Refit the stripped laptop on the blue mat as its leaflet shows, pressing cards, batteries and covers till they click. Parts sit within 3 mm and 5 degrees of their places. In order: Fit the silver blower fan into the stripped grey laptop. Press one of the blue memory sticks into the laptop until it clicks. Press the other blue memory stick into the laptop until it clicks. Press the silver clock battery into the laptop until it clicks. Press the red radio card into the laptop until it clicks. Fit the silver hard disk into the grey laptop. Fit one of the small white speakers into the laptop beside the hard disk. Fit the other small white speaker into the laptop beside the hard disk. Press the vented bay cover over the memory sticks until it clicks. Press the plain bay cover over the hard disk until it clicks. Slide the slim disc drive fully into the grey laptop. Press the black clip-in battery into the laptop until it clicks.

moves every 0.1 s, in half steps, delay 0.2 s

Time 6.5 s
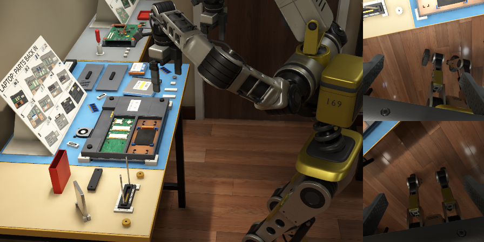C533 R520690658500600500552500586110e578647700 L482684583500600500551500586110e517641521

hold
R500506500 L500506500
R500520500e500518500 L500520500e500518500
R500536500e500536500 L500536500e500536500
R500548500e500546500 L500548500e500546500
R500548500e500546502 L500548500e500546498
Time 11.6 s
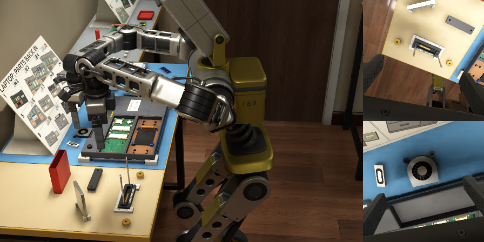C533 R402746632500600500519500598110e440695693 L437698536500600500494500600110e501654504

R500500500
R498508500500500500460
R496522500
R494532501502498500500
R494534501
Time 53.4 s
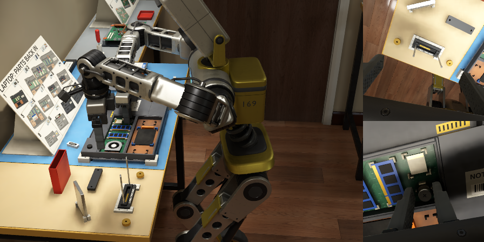C533 R441753639500600500512500599027e448700711 L437698536500600500493500600110e501655504

R506506501
R502508500
R500506500
R500504500
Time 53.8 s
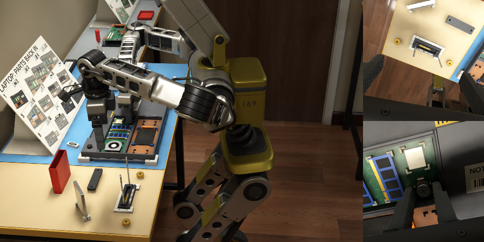C533 R443754639500600500512500599027e448701711 L437698536500600500493500600110e501655504

hold
hold
hold
R500500500500500500473
hold
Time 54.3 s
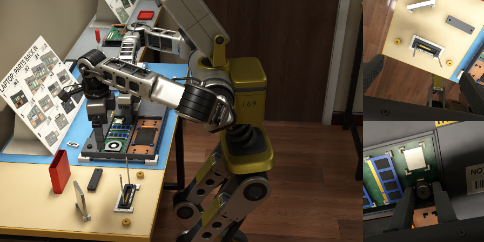C533 R443755639500600500512500599027e448701711 L437698536500600500494500600110e501655504

hold
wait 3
R498500500
R496500500
R494500499
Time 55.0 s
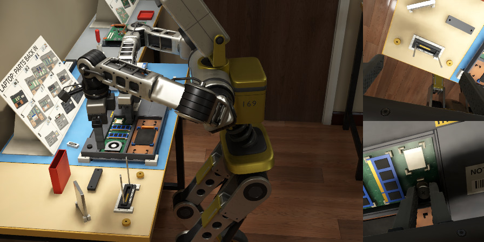C533 R442755639500600500512500599018e448701711 L437698536500600500494500600110e501655504

R494500499
R496500500
R496500500
hold
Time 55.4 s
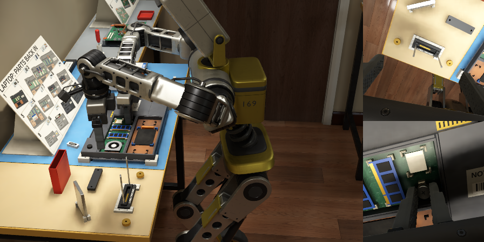C533 R441755639500600500512500599018e448701711 L437698536500600500494500600110e501655504

R500502500500500500510
R500502500500500500507
hold
hold
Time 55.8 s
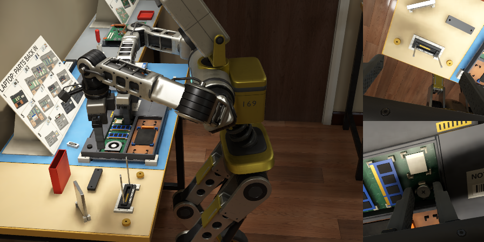C533 R441755639500600500512500599025e448701711 L437698536500600500493500600110e501655504

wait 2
R500496500
R500490500
R500490500
R502492500
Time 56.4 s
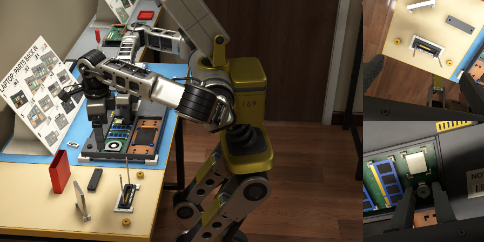C533 R441754639500600500512500599025e448701711 L437698536500600500493500600110e501655504

hold
R500498500
R500500500500500500475
R500498500
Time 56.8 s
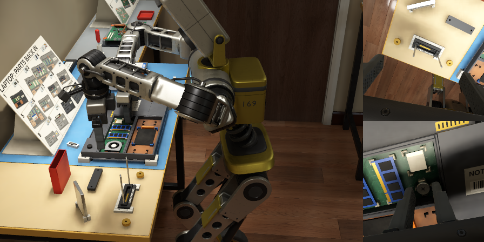C533 R441753639500600500512500599025e448700711 L437698536500600500494500600110e501655504

hold
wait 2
R500502500
R500504500
R500508500
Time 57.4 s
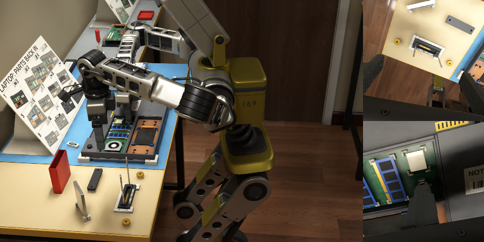C533 R441753639500600500512500599000e448700711 L437698536500600500494500600110e501655504

R500508500
R500510500
R500510500
R500512500
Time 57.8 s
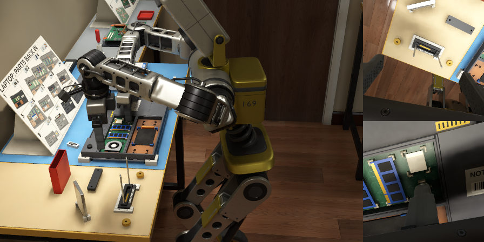C533 R441754639500600500512500599000e448701711 L437698536500600500494500600110e501655504

R500516500
R500518500
hold
R500508500e500494502
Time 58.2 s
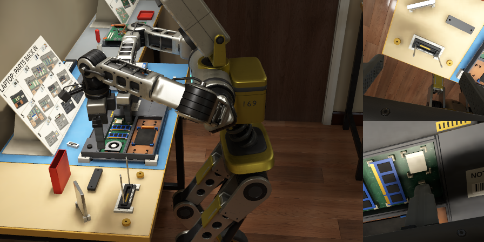C533 R441755639500600500512500599000e448701711 L438698536500600500494500600110e501655504

R500502500e500492500
R500500500
hold
hold
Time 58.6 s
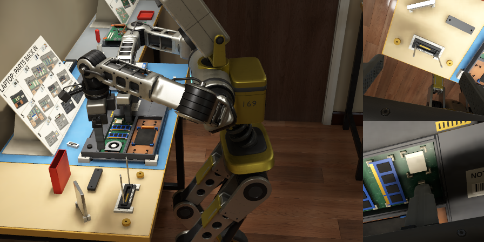C533 R441755639500600500512500599000e448700711 L437698536500600500493500600110e501655504

R500482500
R500460500500500500535
R498434504500502500500
R495414510500504500500
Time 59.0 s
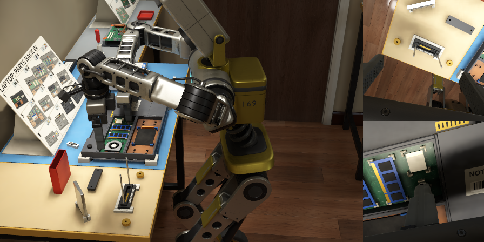C533 R441751639500600500512500599012e448698711 L437698536500600500493500600110e501655504

R492398523500510500500
R489394541500518500500
R481404563500530500500
R475422578500542500500e548460548
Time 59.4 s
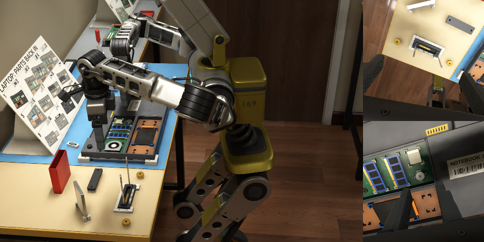C533 R440730644500600500519500598035e451689714 L437698536500600500494500600110e501655504

R470454592502554500500e559468557
R468480600502560500500e561490559
R467496604500564498500e556512553
R467500604500564500500e552518547
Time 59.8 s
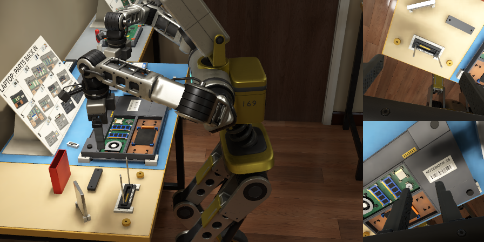C533 R434719663500600500553500585035e463684726 L438698536500600500493500600110e501655504

R467502604502564500500e547518538
R467500604502564500500e545510532
R468500600500558500500e538512525
R470500592500548500500e531510519
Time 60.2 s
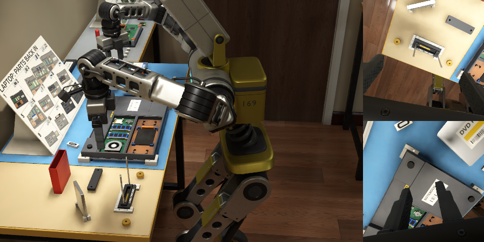C533 R427719685500600500586500550035e474687735 L437698536500600500493500600110e501655504

R478502570502534500500
R484500549502522500500
R492498523502512500500
R497500508
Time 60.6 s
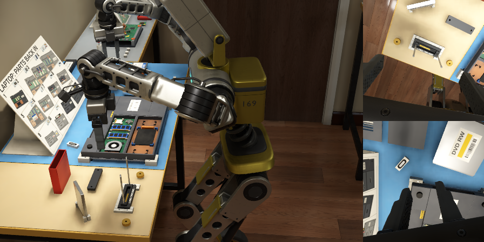C533 R422719701501600500597500525035e478689738 L437698536500600500494500600110e501655504

hold
hold
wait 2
B499500503
B499500510
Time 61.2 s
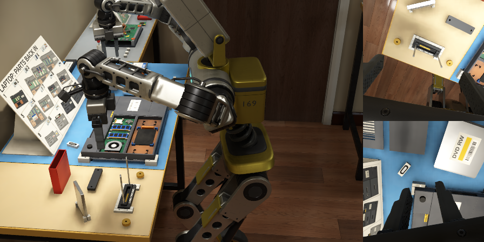C533 R422719702500600500597500523035e479689738 L437698536500600500494500600110e501655504

B500500518
B500500526
R498500498 B500500533
L502500498 B500500540
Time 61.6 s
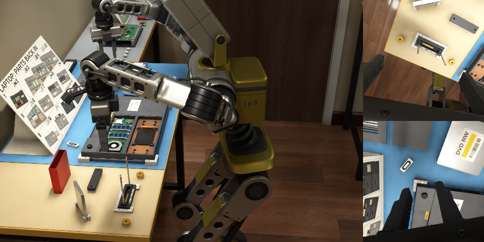C533 R418719697500600500596499528035e473689735 L442698532500600500489500599110e507655503

B500500547
B500500553
B500500559
B500500564
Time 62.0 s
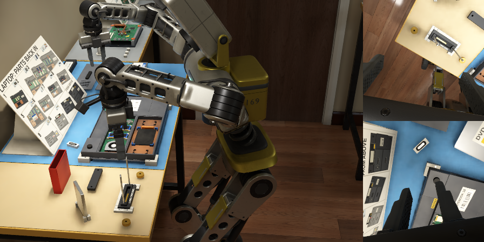C533 R408719681500600500591499540035e457689727 L454698521500600500475500597110e523655501

R498500498 B500500569
R500500498500498502500 B500500573
B500500577
R500500500 L502500500 B500500580
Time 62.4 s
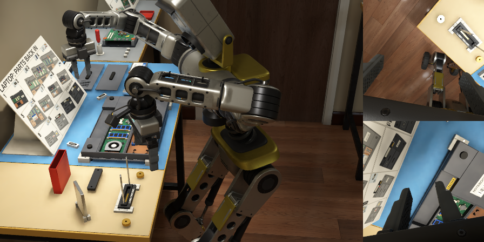C533 R398719655500600500581500558035e437689710 L475698508500600500456500590110e546655502

B500500583
B500500584
B500500585
B500500586
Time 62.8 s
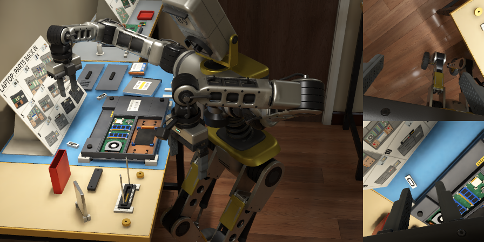C533 R392719622500600500564500577035e417689685 L503698498500600500436500577110e574655510

B500500586
B500500584
B500500583
B500500581
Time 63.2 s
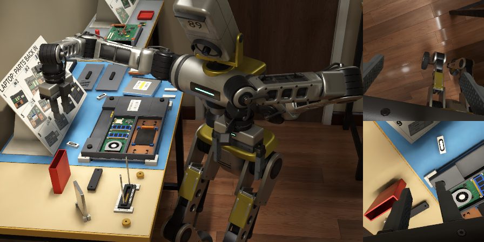C533 R395719588500600500543500590035e403689655 L534698496500600500419500558110e599655525

B500500578
B500500573
B500500569
B500500565
